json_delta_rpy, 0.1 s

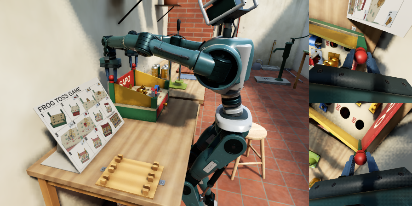R 636 -258 243, 0 1 -100, 62 79 1, 32. L 621 75 235, 1 -2 -100, 99 11 1, 32. Base. Camera 44 1018 563, 29 -87 -40, -95 -32 1

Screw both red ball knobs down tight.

{"right": {"rotation": {"roll": 0.1, "pitch": -0.1, "yaw": -0.8}, "grip": 0.00}, "left": {"rotation": {"roll": -0.1, "pitch": -0.2, "yaw": -0.7}, "grip": 0.00}}
